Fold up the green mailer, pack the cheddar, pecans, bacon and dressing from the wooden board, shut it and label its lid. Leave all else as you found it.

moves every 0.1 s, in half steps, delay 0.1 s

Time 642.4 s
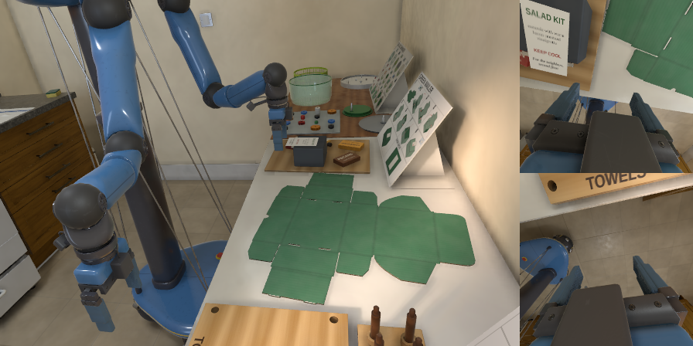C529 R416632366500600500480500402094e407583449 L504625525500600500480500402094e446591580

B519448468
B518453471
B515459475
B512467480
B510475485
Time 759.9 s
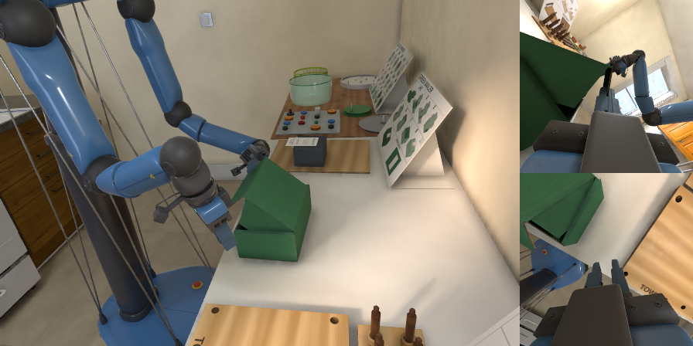C529 R469624402521597512551500414021e395594438 L481621476494482402433428518002e414597554

L502512500492500469500
L500502500499500492500
L498486500506500521500
L498472500513500545500
L498466500516500555500
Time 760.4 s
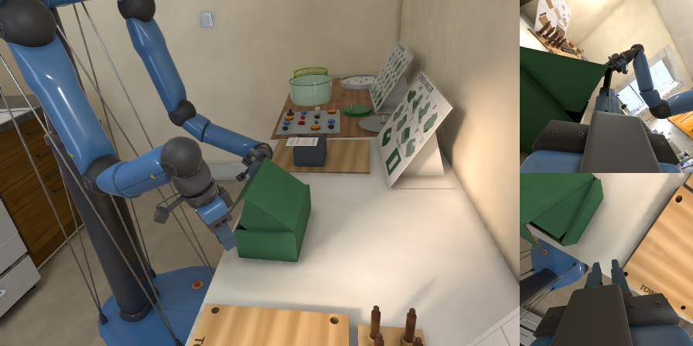C529 R469624402521597512551500414021e395594438 L481621476493481402429432518002e419596553

L498464500516502557500
L502464500514502557500
L508462499514500557500
L512462497514500557500
L514460496514502555500
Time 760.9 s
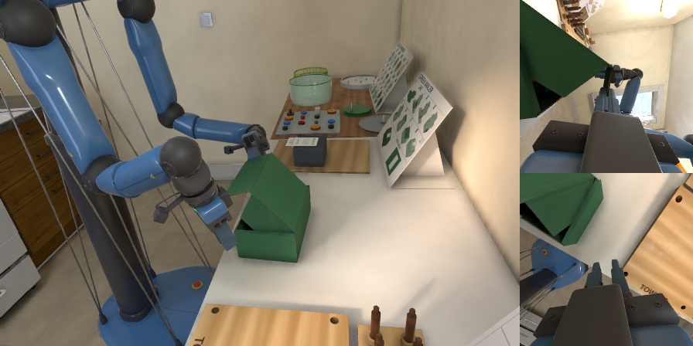C529 R469624402521597512551500414021e395594438 L483612476501494400477403506002e408597556

L516460496514502557500
L514462496514502553500
L508476497508502531500
L504492500501500510500
L500500500500500502500
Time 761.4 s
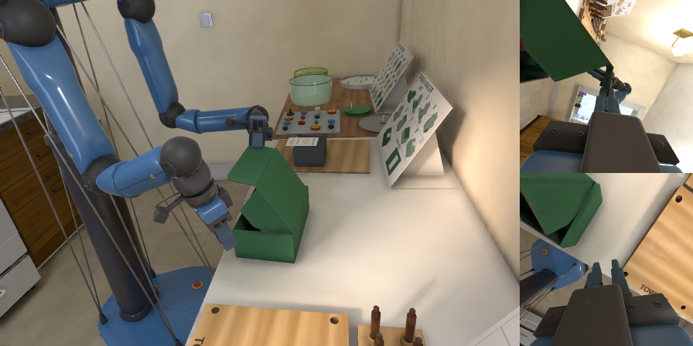C529 R469624402521597512551500414021e395594438 L486603475500505400518402495002e409597555

hold
hold
hold
hold
L498500500500500500520
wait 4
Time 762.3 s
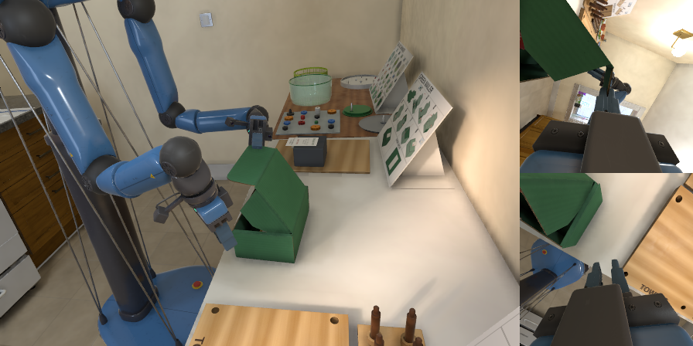C529 R469624402521597512551500414021e395594438 L486603475500505400518402495002e409597555

hold
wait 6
L498498502
hold
L498498500
hold
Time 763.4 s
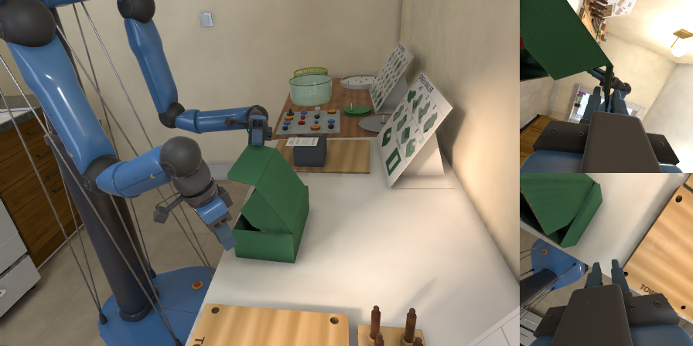C529 R469624402521597512551500414021e395594438 L485603475500505400518402495022e409597556

hold
L500498540
R508498501500496500500 L501492576503500494540
R553494502502478498500 L497474565513500458540
R599492503504460498500 L496458533526500423540
R621490503504454498500 L500452504532504408540
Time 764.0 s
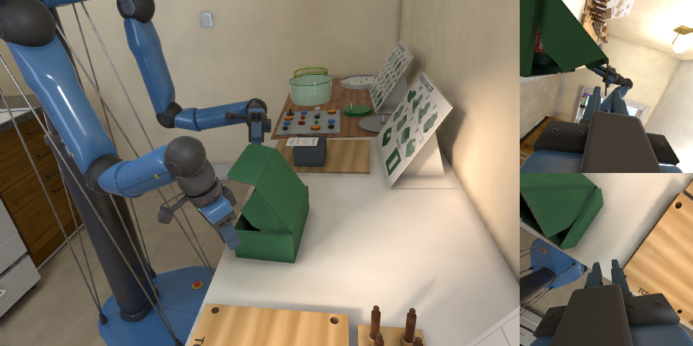C529 R474624402521597514557500418021e399592436 L485600486501510400505401491022e406598557

R624492508504452498500 L506452485534510408540
R616498533504452498500 L511458471533516414528
R603504561502456496500 L514466460531520418500
R584510585502462496500 L513472454531522422500
R570518601502466496500 L515474452532522424500
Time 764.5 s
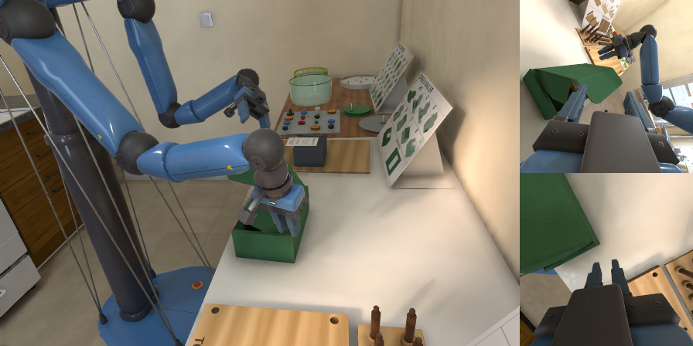C529 R505623409513596526587501450021e426576428 L487589481510535407428438469070e409597555

R556532606502472498500 L517474452530524426500
R546548604502478498500 L517476450530524430500
R531568597502486498500 L516480448531524432500
R516576585502492498500 L516482446531524434500
R506550550 L512488444533526438500
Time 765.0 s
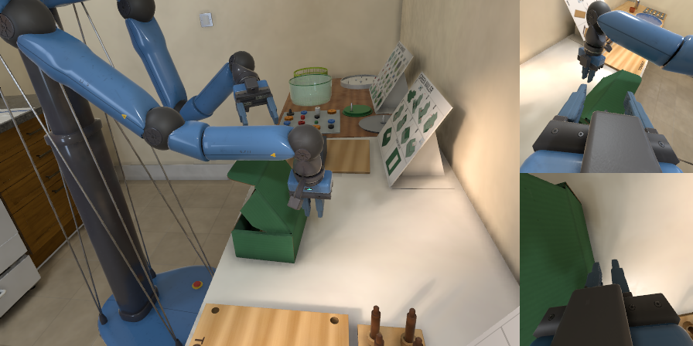C529 R520634437508595530596501473021e438567438 L492583467521552417402509481070e420595548

R500516516 L508496445536526442500
L506504443538526445500
L502508447537526452500
L500506468523516471500
hold
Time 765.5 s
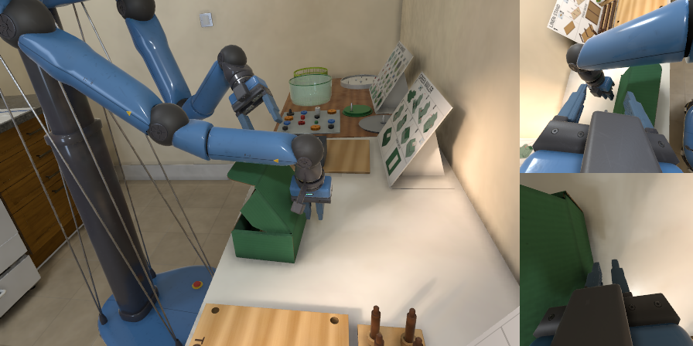C529 R520641443508595530597500474021e439567441 L494582452533564430421559517070e426591535

hold
R500500502 L500498504498500500500
hold
hold
hold
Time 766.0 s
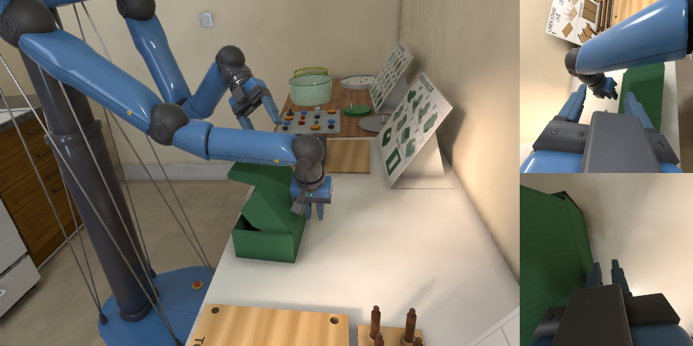C529 R521641443508595530597500474021e439567441 L495582451534564431424562521070e426591535

hold
R498498500
hold
hold
hold
